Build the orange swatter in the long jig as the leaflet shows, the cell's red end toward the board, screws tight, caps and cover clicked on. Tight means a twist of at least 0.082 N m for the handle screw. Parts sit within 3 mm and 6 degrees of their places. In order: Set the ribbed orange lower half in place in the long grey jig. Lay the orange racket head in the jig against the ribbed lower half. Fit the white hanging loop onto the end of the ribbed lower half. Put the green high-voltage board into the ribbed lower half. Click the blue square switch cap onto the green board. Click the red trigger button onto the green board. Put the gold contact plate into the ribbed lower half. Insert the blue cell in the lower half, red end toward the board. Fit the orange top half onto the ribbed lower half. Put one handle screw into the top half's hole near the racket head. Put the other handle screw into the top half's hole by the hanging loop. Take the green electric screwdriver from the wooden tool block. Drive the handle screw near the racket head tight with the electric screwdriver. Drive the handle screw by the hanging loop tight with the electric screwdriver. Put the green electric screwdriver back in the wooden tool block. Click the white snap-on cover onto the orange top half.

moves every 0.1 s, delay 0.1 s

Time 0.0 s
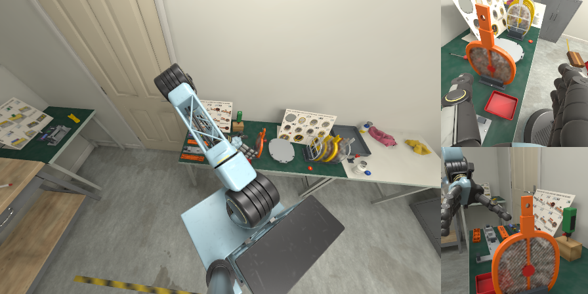C555 R559725409586550510516491402152t500408676i530590678m500590678r470590678e461584381

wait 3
R500499500e501499499
Re502499498
Re502500497
Re502500496
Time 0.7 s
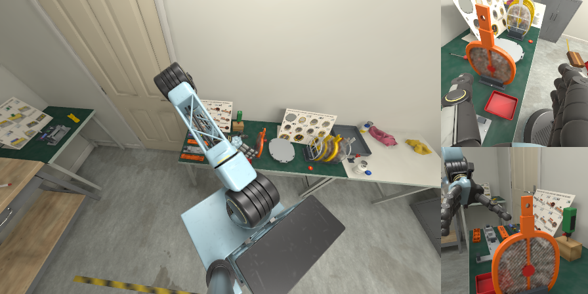C555 R559723409586550510516491402152t500408676i530590678m500590678r470590678e461582380

Re503500495
Re503500495
Re504500495
Re504499494
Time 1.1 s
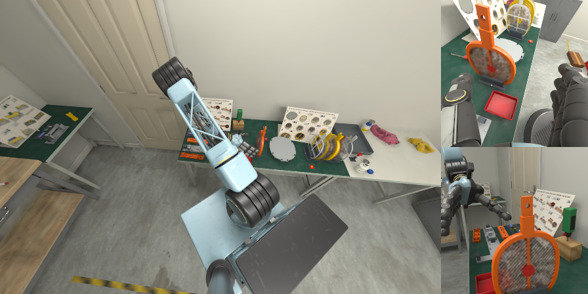C555 R559718409586550510516491402152t500408676i530590678m500590678r470590678e462577378

Re505500493
Re505500492
Re506500491
Re507500491
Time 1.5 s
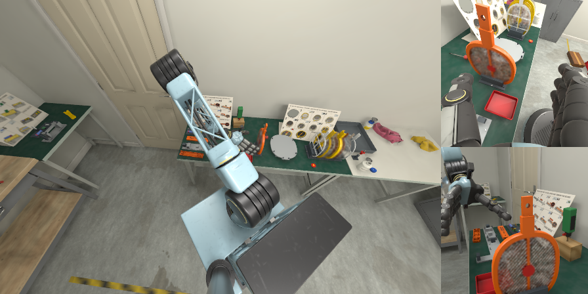C555 R559711409586550510516491402152t500408676i530590678m500590678r470590678e464569376

Re507500490
Re507501490
Re507501489
R500499500e508501489
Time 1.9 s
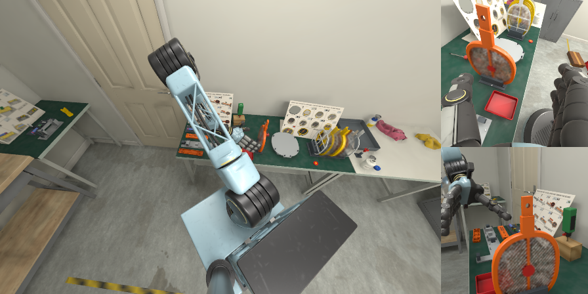C555 R559701409586550510516491402152t500408676i530590678m500590678r470590678e467560372

Re508501489
Re508502489
Re508503489
Re509503489
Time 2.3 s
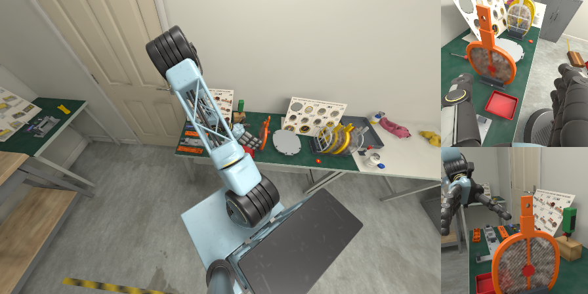C555 R559692409586550510516491402152t500408676i530590678m500590678r470590678e470551367

Re509503488
Re509504488
Re509504487
Re509504487
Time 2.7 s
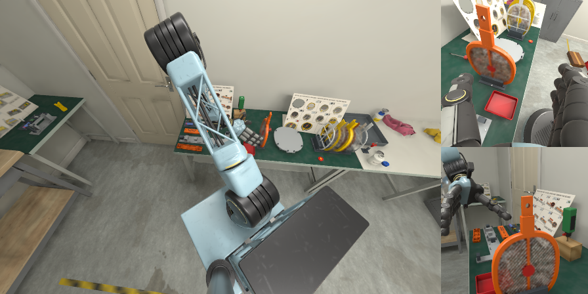C555 R559684409586550510516491402152t500408676i530590678m500590678r470590678e474543362

Re509505487
R500501500e510505487
Re510506486
Re509505487
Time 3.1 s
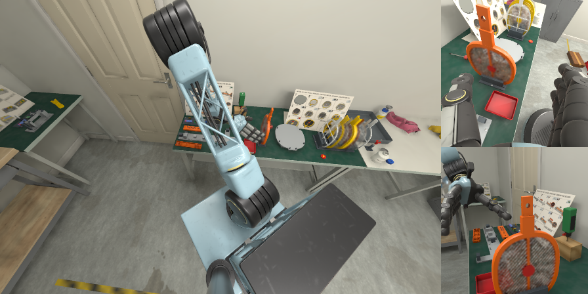C555 R559675409586550510516491402152t500408676i530590678m500590678r470590678e478536356

Re507504490
Re505504493
Re504504494
Re504504495
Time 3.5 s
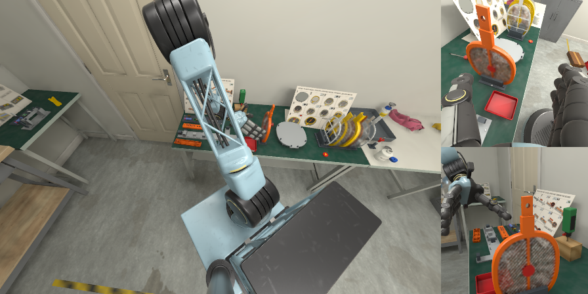C555 R559668409586550510516491402152t500408676i530590678m500590678r470590678e482531352

hold
Re502502498
hold
R500501500
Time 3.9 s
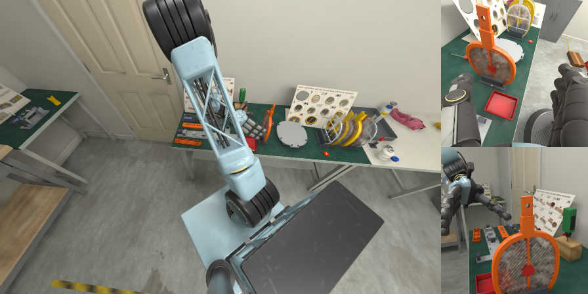C555 R559666409586550510516491402152t500408676i530590678m500590678r470590678e483529350

hold
hold
R498502500503502501500t500503500i500497500m500497500r500497500
R495503500506505502500t500507500i500493500m500493500r500493500
R492505500508507504500t500509500i500491500m500491500r500491500
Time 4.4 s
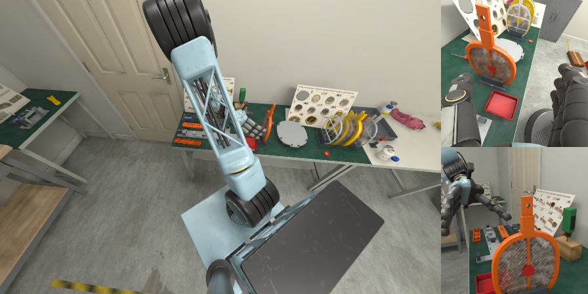C555 R559666409586550509515492401152t500408676i530589678m500589678r470589678e483530350

R490506499510508504500t500510499i500490499m500490499r500490499
R489507499512509505500t500509499i500490499m500490499r500490499
R487507499513511506500t500508500i500490500m500490500r500490500
R486508499513512506500t500507500i500490500m500490500r500490500
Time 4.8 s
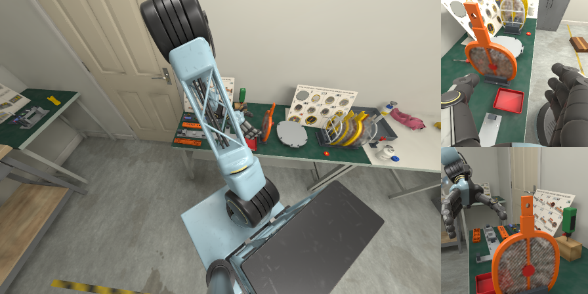C555 R555669408584554507504507400132t500421676i530576678m500576678r470576678e482530350

R485508499513513506500t500506500i500490500m500490500r500490500
R484508499513513506500t500507500i500489500m500489500r500489500
R484508500514513506500t500508499i500489500m500489500r500489500
R485508500514513506500t500508499i500489500m500489500r500489500
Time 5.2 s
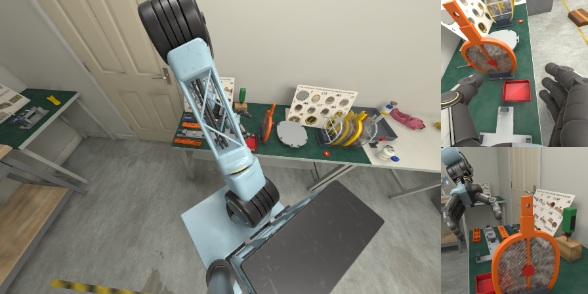C555 R549672408580559503485526405111t500428676i530563678m500563678r470563678e481531349

R484508500513513506500t500509500i500489500m500489500r500489500
R483508500512513506500t500509500i500489500m500489500r500489500
R483508500512513506500t500510500i500489500m500489500r500489500
R482508500513514506500t500510500i500489500m500489500r500489500
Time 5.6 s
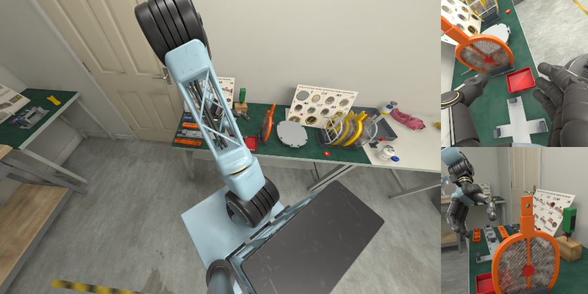C555 R542676408576565501465542416088t500438676i530549678m500549678r470549678e479531349

R482507500513514506500t500510500i500495500m500495500r500495500
R482507500512514506500t500510500i500495500m500495500r500495500
R482507501512514506500t500511500
R481507501512515506500t500506500i500499500m500499500r500499500
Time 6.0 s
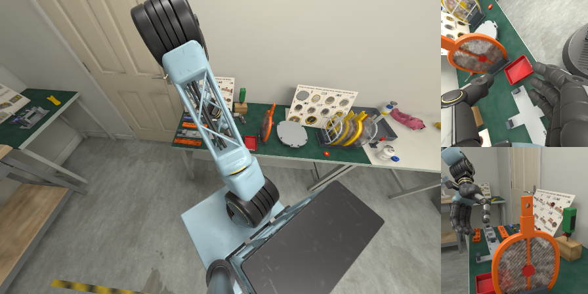C555 R534679408570571499446552434068t500449676i530540678m500540678r470540678e477532348

R481507501511515505500t500507499i500495499m500495499r500495499
R481507501511515505500t500501500i500499500m500499500r500499500
R480507501511515506500t500503500
R480507500511515506500t500506499i500498500m500498500r500498500
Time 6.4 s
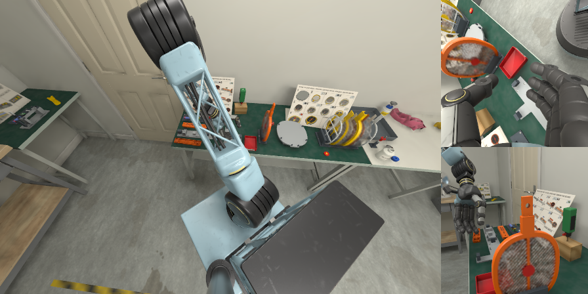C555 R526682408565576497431557456056t500457676i530536678m500537678r470537678e475532347

R480506501511515506500t500515497i500493499m500493499r500493499
R479506502510516506500t500502500i500501500m500501500r500501500
R479506502510516506500
R479506501510516505500e493503496
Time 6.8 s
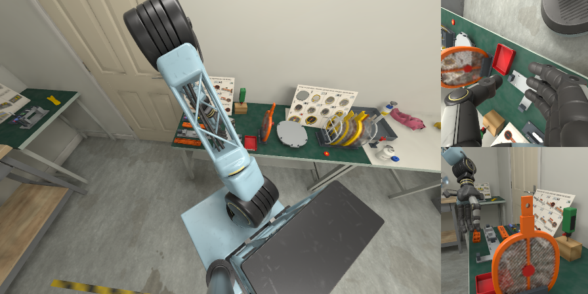C555 R518685409558582496419556482045t500466674i530533677m500533677r470533677e474533346

R479505501510516505500e493503496
R478505502509516506500e495502497
R479505503509516506500e497501498
R478505503509517506500
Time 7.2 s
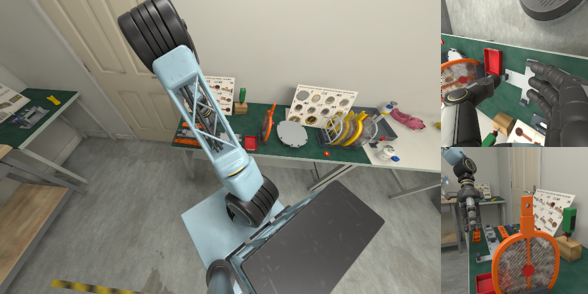C555 R509687409551586495415551510053t500461675i530537678m500537678r470537678e471533345

R477504502509517505500
R477504502508517505500
R477504502508517506500
R477504502507517506500
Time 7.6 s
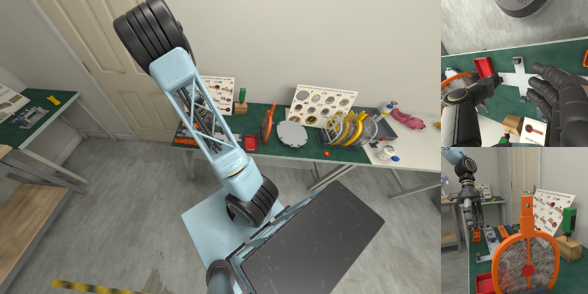C555 R499689411543590495417542536053t500461676i530538678m500537678r470537678e469534344

R478503502507517506500
R477503503507517506500
R476503503507517506500
R476502503506518506500
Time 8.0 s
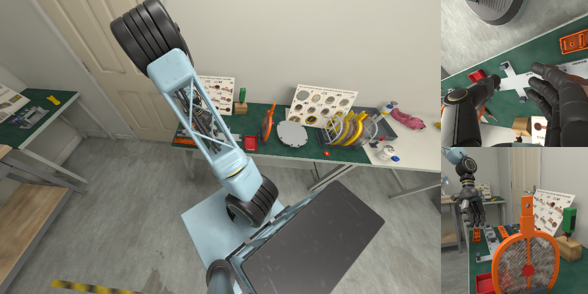C555 R489690412535594495426531560053t500461676i530538678m500537678r470537678e468535343

R476502503506518506500
R476502503506518506500
R476501503506518506500
R476501503505518506500
